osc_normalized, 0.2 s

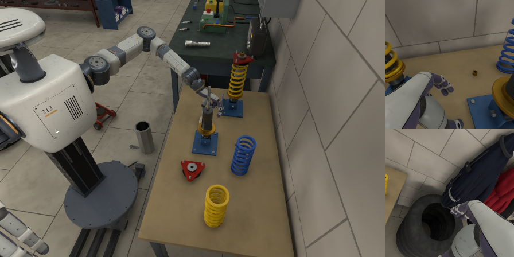R 547 -303 494, 0 0 -100, 100 0 0, 96, tips 15 -12 123, 21 106 124, 4 106 125, -13 107 122, -28 104 102. L 505 489 85, 27 -42 -87, -84 -55 0, 55, tips 16 -12 124, 24 -82 126, 7 -82 125, -10 -40 66, -22 -39 59. Base. Camera 838 -258 840, -35 59 -73, 86 52 0

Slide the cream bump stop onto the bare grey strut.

[0.000, 0.000, 0.000, 0.000, 0.000, 0.000, -1.00, 0.000, 0.000, 0.000, 0.000, 0.000, 0.000, 0.000, 0.000, 0.000, 0.000, 0.000, 0.000, 0.000, 0.000, 0.000, -0.181, 0.024, -0.020, 0.004, 0.000, -0.149, -0.15, 0.000, 0.000, 0.000, 0.000, 0.000, 0.000, 0.000, 0.000, 0.000, 0.000, 0.000, 0.000, 0.000, 0.000, 0.000, 0.000, 0.000, 0.000]
